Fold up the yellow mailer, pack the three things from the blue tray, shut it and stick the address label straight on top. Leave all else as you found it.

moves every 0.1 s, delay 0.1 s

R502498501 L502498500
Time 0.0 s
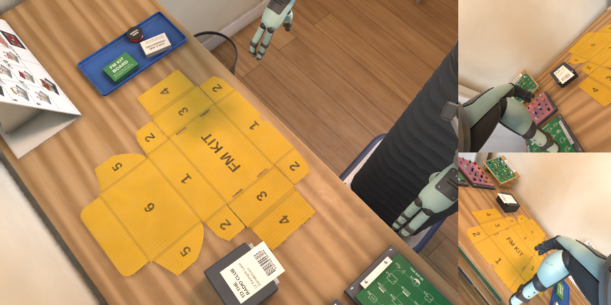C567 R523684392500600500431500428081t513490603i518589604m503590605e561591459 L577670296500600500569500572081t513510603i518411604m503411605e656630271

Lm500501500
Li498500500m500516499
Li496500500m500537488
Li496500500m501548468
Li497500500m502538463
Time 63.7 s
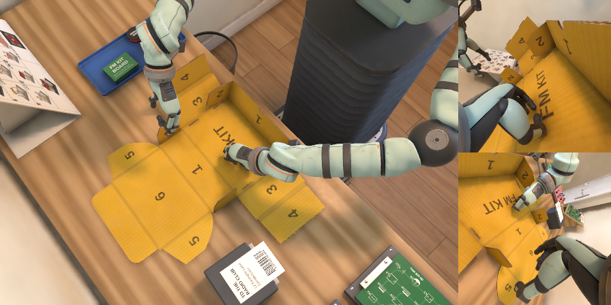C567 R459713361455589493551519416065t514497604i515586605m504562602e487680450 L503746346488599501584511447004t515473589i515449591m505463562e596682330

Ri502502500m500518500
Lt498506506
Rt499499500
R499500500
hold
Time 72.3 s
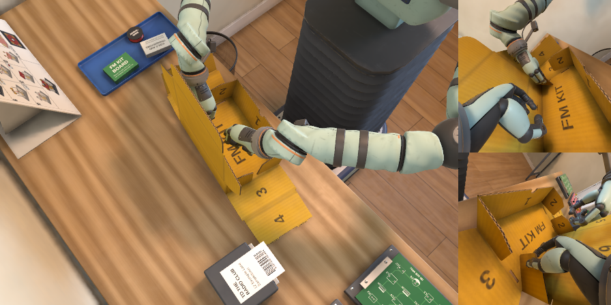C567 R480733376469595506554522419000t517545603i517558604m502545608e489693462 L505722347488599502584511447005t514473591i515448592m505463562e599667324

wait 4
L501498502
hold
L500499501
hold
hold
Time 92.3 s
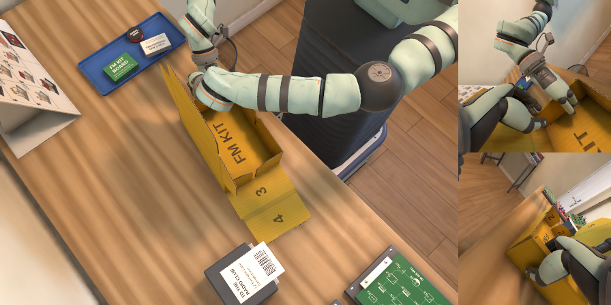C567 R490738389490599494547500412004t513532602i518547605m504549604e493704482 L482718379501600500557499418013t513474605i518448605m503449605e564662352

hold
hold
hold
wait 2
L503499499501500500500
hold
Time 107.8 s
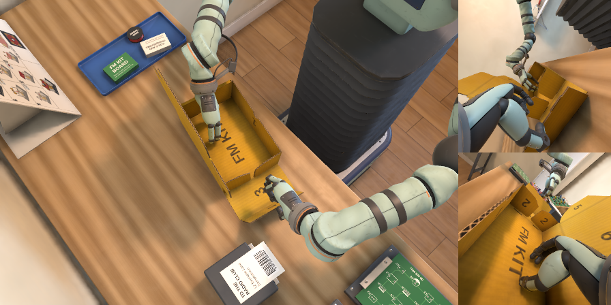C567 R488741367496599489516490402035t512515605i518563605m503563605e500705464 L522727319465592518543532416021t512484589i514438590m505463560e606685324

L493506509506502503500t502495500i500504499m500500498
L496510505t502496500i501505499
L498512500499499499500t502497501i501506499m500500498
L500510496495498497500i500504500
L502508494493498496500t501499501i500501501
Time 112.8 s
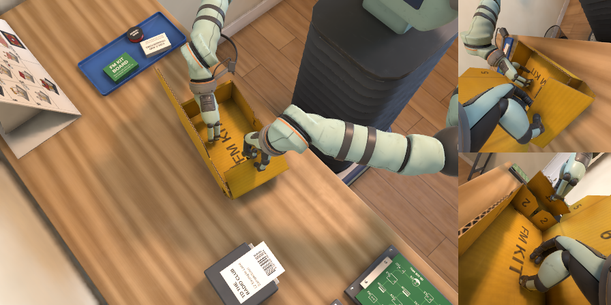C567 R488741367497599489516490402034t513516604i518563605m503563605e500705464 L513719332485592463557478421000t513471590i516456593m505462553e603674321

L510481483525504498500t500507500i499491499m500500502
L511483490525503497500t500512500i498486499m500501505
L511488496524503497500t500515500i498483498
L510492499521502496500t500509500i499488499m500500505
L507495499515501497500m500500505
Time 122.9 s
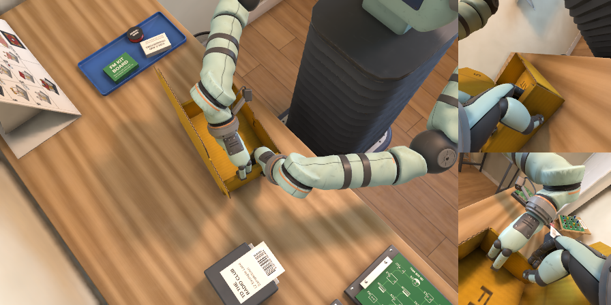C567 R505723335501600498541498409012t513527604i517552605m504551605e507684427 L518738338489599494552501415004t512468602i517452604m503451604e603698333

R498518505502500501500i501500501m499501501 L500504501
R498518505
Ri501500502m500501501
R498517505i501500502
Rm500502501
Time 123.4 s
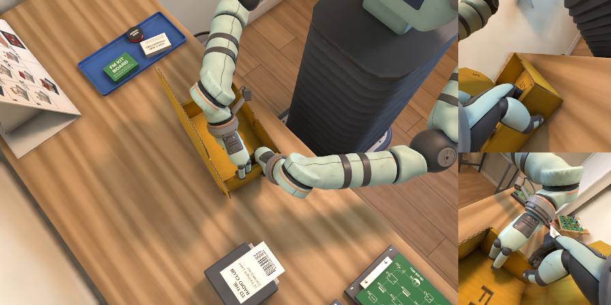C567 R505724335502600497541497409012t513527605i517551604m503551605e507684427 L518739339489599494552500415004t511468602i515452604m503451604e603698333

hold
Ri502501502
hold
Rm501501500
hold
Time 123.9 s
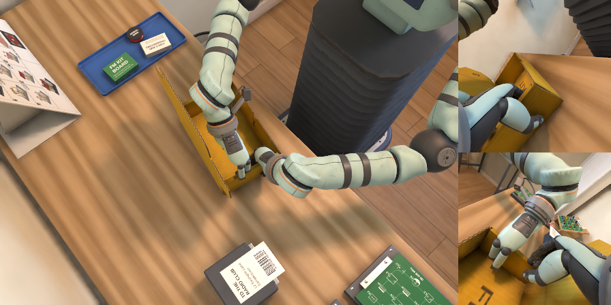C567 R504723335502600497541497409013t513527605i518551606m503552606e507684427 L518739339489599494552500415004t511468602i515452604m503451604e603698333

R499513503i501502501m500499500
R500508501m500499500 L499499500
R500500500
R500491501i501504501 L500498500
R500489502i500503500
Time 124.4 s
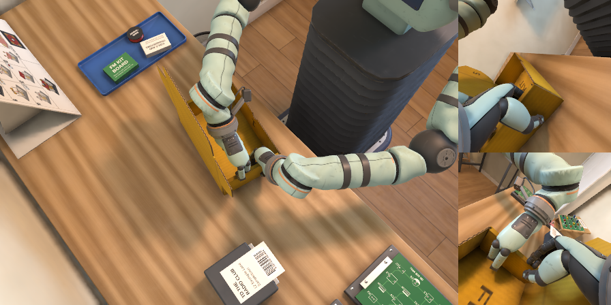C567 R504723335501600500541499409013t513527605i519551606m504552606e507683426 L518739338489599494552500415004t512468602i515452604m503451604e603698333

R501492502i499500499
L501498502
R502498502 L501498502
hold
hold
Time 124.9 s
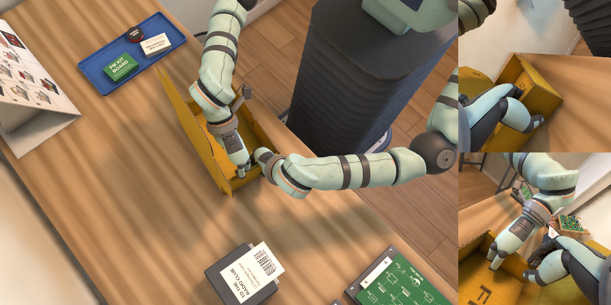C567 R504721335500600500541500409013t513527605i518552606m504552606e506682427 L518739338489599494552501415004t512468602i515452604m503451604e604698333

R500499502
R500499503 L502499502
L502499503
hold
hold
R500494510499503501500 L500498501
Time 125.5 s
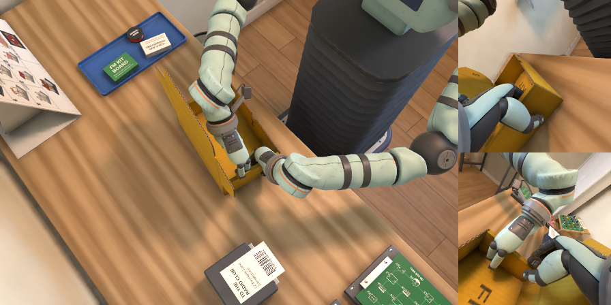C567 R504721335500600500541500409013t513527605i518552606m504552606e506682427 L518739339489599494552501415004t512468602i515452604m503451604e604698333

R501489520497507501500 Lt503485494i502514494m501507496
R501487532496511501500 L501498502t502490496i502511495m501506496
R501486540495513502500 L502498503500499500500t501493498i501509497m500505497
R502488537495512502500 L507498505500496500500t500495499i499506498m500504498
R502491528496509501500 L514498506500493500500t500496499m500503498
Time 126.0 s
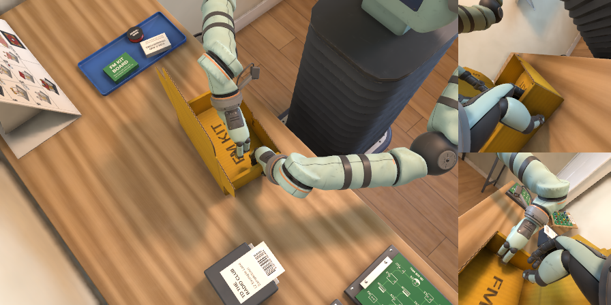C567 R504715349496600493525494403013t513527605i518552606m504552606e496690447 L519738339490599494553501416005t513469603i518452604m504451603e606699332

R502494515498505500500 L520499506500491500500m500502499
L522499506500490500500t501494499i500507498m500503499
R501499501501500500500 L518499505500492500500i500506498
L510499503500495500500t501494499
R500499501 L504499502m500503499
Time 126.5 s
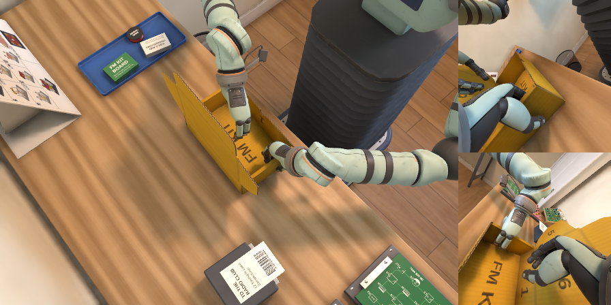C567 R505713355495599491518492402013t513527605i518552606m504552606e494691451 L528738342490599492566500425006t512470604i518453605m503451604e618702331

hold
R500499501
hold
Rt500498500i500502500m500503500 Lt501495499i500504499m500502500
Rt500492500i500508500m500508500 Lt500498500i500501500m500501500
Rt500487500i500513500m500513500 Lt500501500i500499500m500499500
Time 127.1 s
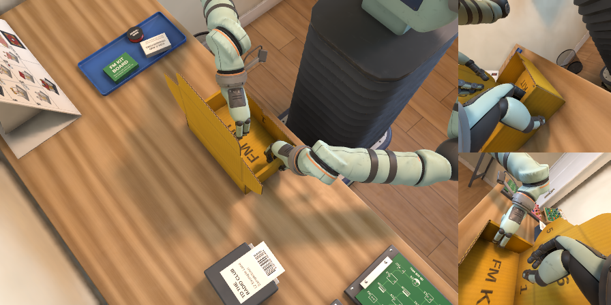C567 R505713355495599491519492402015t513526605i518553606m504553606e494691451 L529738342491599492567500425006t512471604i518453605m503451604e618702331

Rt500483500i500517500m500517500 Lt500501500i500499500
Rt500482500i500518500m500518500 Lt500502500i500498500m500498500
Lt500503500i500497500m500497500
Lt500506500i500493500m500493500
Lt501511500i500488500m500488500
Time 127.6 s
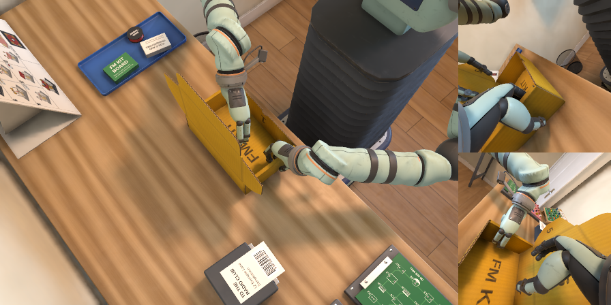C567 R505713355495599491519492402058t512505605i518575606m504575606e494691451 L529739342491599492567500425012t512474604i518450605m503449604e618703331

Li500489500m500490501
Lm500493501
Li500496500
Lt500502500
R499499503
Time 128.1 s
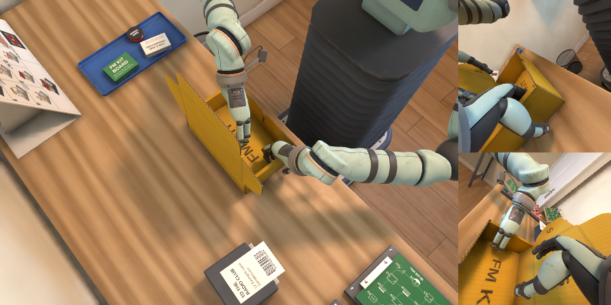C567 R505713355495599491519492402061t513503605i518576606m504576606e494691451 L529739342491599492567500425034t513484604i518437605m503437605e618703331

R492500511500503500500e499505509
R484500521500507499500
R476501531500510499500
R470502538501512499500
R468502540501513499500
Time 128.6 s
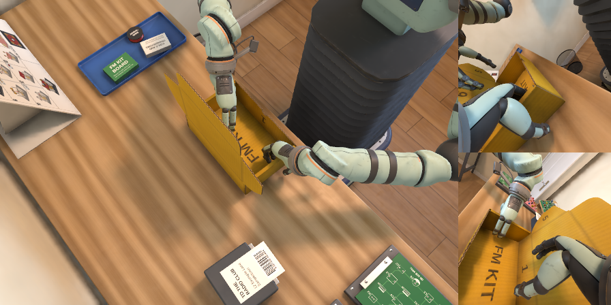C567 R494715367495600492504492400061t513503605i518576606m504576606e491693464 L529739342491599492567500425035t513485604i518437605m503437605e618703331

R468502539501513499500 L501497501
R468503539501513499500 L501493501
R468503539501513499500e499500534 L501486501
R469502539501513499500e501499533 L501473501
R469502539502513499500e501496532 L501460500
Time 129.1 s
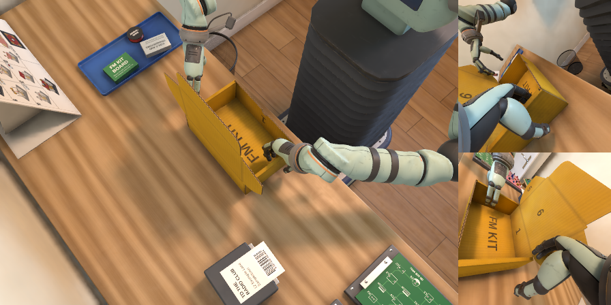C567 R476717389496600494479494402061t513503605i518576606m504576606e490693485 L529732342491599492567500425035t513485604i518437605m503437605e618700328

R468502539502513499500 L505456499
R468503539501513499500 L512460497
R469502539501513499500 L527473493
R469502539501513499500 L540485489
R469502539501513499500 L547492486
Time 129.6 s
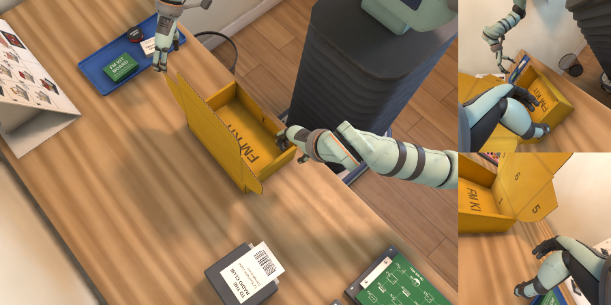C567 R458719411498600497455496411061t513503605i518576606m504576606e491688502 L539715339490599492567500426035t513485604i518437605m503437605e627690321

R469502539501513500500 L548495486
R469502539501513500500e505495517 L547496486
R468502539501513499500e505496514 L546497487
R468503539502513499500 L539497489
R469503538501513499500 L530498491
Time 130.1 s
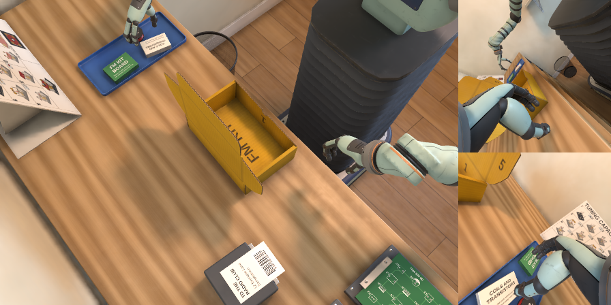C567 R440721433500600499435499424061t513503605i518576606m504576606e494684513 L564713332490599492567500426035t513485604i518437605m503437605e652685321

R474502532501511500500 L517499495
R480501524501509500500 L506499499
R489500513
hold
hold
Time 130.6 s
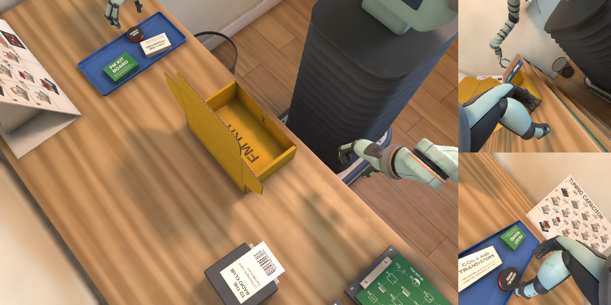C567 R431722444500600500425500433061t513503605i518576606m504576606e495682516 L568713331491599492567500425035t513485604i518437605m503437605e656683322

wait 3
R501498500
hold
R502498500
hold
hold
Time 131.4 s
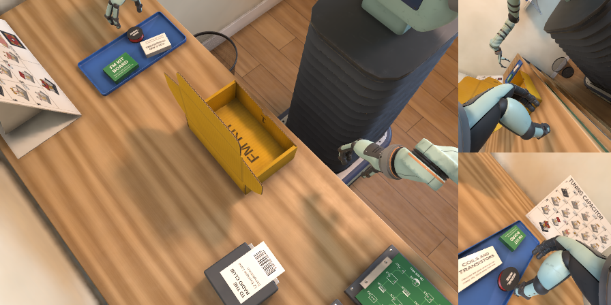C567 R431722444500600500425500433061t513503605i518576606m504576606e495682516 L568713331491599492567500425035t513485604i518437605m503437605e656683322

R501498500
R501504500500501500500
R501514501
R501523502500501500500
R501529503500502500500
